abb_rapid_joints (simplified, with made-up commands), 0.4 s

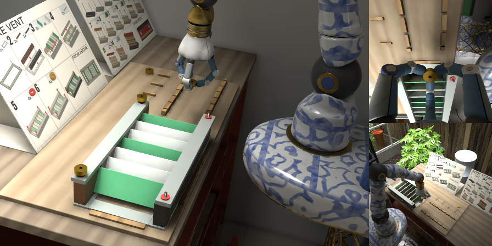R joints 18 9 10 126 -3 44 -153, 402 -50 126, 1 -1 -100, -84 54 -2, 20, tips 0 -18 132, 15 8 131, -16 9 131. Torso joints 535. Camera 147 1092 707, 19 -84 -51, -96 -28 9
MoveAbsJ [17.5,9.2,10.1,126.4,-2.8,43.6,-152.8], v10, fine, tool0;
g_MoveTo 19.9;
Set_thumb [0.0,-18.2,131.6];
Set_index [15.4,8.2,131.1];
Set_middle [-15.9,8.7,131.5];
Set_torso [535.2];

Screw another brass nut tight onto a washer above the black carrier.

MoveAbsJ [14.3,-0.8,15.9,137.2,0.4,43.7,-168.4], v300, fine, tool0;
g_MoveTo 5.1;
Set_thumb [0.0,-11.0,127.3];
Set_index [3.7,2.4,123.6];
Set_middle [-3.3,1.5,123.4];
